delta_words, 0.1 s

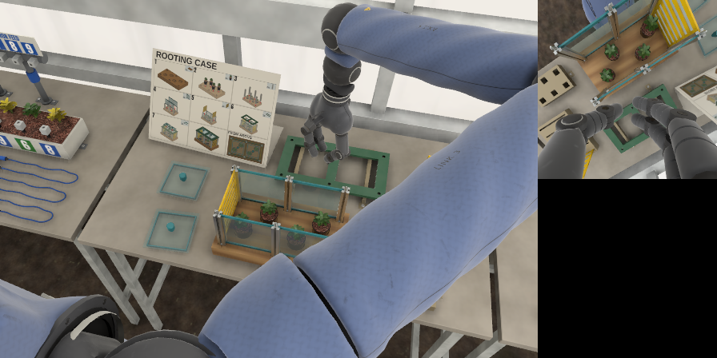R 130 839 734, -5 100 0, -64 -3 77, 14, tips 0 -19 177, 15 17 178, -15 17 178. Base. Camera 1111, -1 79 61, 100 1 0

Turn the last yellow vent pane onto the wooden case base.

R right 55 down 5 away 10 cw 8 tipright 1 close 1t500500500i500500500m500500500 B500500500
